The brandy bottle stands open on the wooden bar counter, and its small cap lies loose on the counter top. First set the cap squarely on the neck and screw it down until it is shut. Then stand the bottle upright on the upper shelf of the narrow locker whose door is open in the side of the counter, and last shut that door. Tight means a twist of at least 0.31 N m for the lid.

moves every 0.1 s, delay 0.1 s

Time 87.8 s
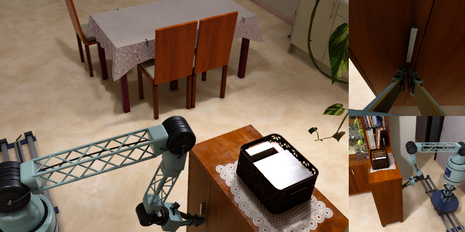C540 R531911533577557528534500406016e503751522

R483493492500500500523
R479491490
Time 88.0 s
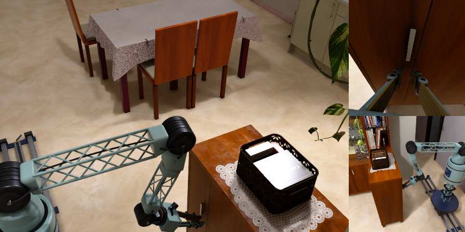C540 R529910532577557528534500406025e503751522

R477490489500500500529
R478490489
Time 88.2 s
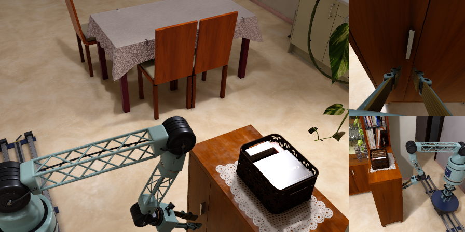C540 R523908529577558528534500406050e503751521

R480491490500500499518
R483493491
